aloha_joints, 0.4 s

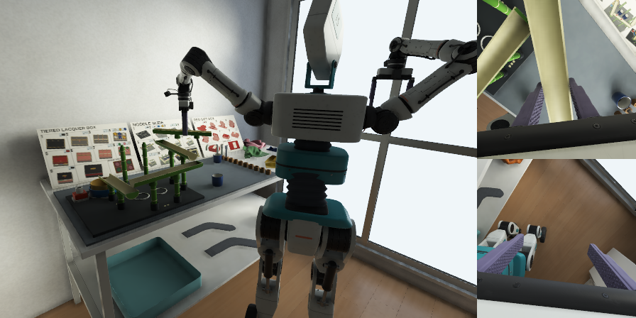R joints 6 133 27 107 -38 102 -149, 300 -322 1225, 0 0 -100, 0 -100 0, 128. L joints 34 138 -58 98 -52 75 80, 174 634 1052, 1 0 -100, 92 40 0, 47. Torso joints 363. Base. Camera -975 52 1285, 93 24 -28, 25 -97 3
[0.596, 2.411, -1.009, 1.713, -0.916, 1.310, 1.397, 0.37, 0.104, 2.319, 0.469, 1.863, -0.665, 1.781, -2.596, 1.00, 0.363, 0.000, 0.000, 0.000]

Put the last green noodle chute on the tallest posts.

[0.690, 2.421, -1.130, 1.470, -0.927, 1.435, 1.352, 0.31, 0.104, 2.317, 0.468, 1.866, -0.666, 1.780, -2.595, 1.00, 0.363, 0.000, 0.000, 0.000]
